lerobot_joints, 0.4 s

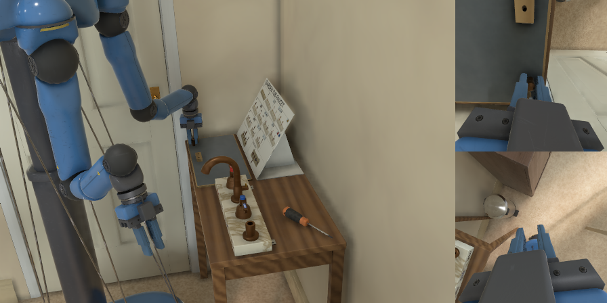R joints 40 -10 139 0 -107 0, 330 -426 271, 29 -24 -93, -64 -77 0, 24. L joints 70 9 77 0 -87 -153, 223 600 36, 0 0 -100, -99 -11 0, 16. Torso joints 824. Base. Camera 654 -1325 1009, -13 88 -47, 99 12 -6
{"right_j1.pos": 40.0, "right_j2.pos": -9.9, "right_j3.pos": 139.5, "right_j4.pos": 0.0, "right_j5.pos": -107.4, "right_j6.pos": -0.1, "right_grip.pos": 25, "left_j1.pos": 69.7, "left_j2.pos": 9.5, "left_j3.pos": 77.1, "left_j4.pos": 0.0, "left_j5.pos": -86.7, "left_j6.pos": -153.2, "left_grip.pos": 18, "t1.pos": 823.5, "forward.pos": 0.0, "left.pos": 0.0, "turn_left.pos": 0.0}

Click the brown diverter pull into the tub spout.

{"right_j1.pos": 40.0, "right_j2.pos": -9.8, "right_j3.pos": 139.4, "right_j4.pos": 0.0, "right_j5.pos": -107.4, "right_j6.pos": -0.1, "right_grip.pos": 25, "left_j1.pos": 60.8, "left_j2.pos": 5.2, "left_j3.pos": 86.7, "left_j4.pos": -0.4, "left_j5.pos": -92.5, "left_j6.pos": -132.1, "left_grip.pos": 0, "t1.pos": 823.5, "forward.pos": 0.0, "left.pos": 0.0, "turn_left.pos": 0.0}
